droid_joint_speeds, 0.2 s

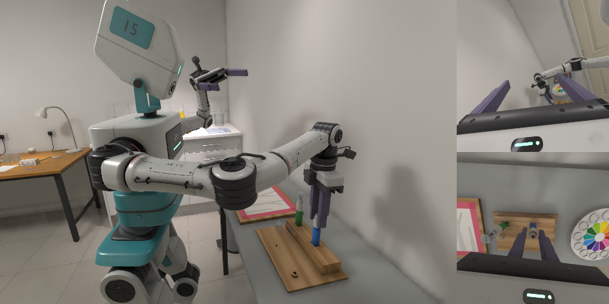R joints 89 22 -78 62 -97 99 32, 588 -169 983, 1 0 -100, 12 -99 0, 32. L joints 78 66 -12 135 -78 59 9, 344 116 1392, 59 -80 -7, -77 -54 -35, 128. Torso joints 370. Base. Camera 343 -720 1374, -2 95 -30, 100 1 -4

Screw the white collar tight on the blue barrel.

[0.03, -0.01, -0.05, -0.02, 0.05, -0.02, -2.01, 0.75, -0.01, 0.00, 0.01, 0.00, 0.00, 0.00, -0.01, 0.00, 0.000, 0.000, 0.000, 0.00]
